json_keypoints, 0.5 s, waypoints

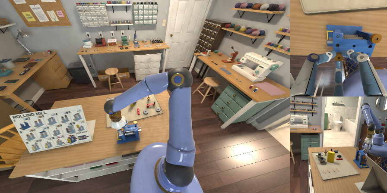R 338 243 159, 1 -1 -100, -46 -89 1, 18, tips 0 -16 146, 15 9 146, -16 9 146. Base. Camera 19 138 785, 69 -12 -72, -17 -98 0
{"arm": {"points": [336.9, 244.2, 279.2, 347.0, 259.6, 159.1, 329.4, 225.4, 159.4], "thumb": [0.0, -16.4, 146.1], "index": [14.9, 8.6, 146.2], "middle": [-15.6, 9.2, 145.9]}, "base": [0.0, 0.0, 0.000]}

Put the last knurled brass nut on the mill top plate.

{"arm": {"points": [334.0, 246.5, 276.4, 339.8, 256.6, 156.4, 329.0, 235.4, 156.4], "thumb": [0.0, -6.1, 141.5], "index": [1.1, 1.2, 138.8], "middle": [-3.5, 2.1, 139.8]}, "base": [0.0, -0.2, 0.000]}
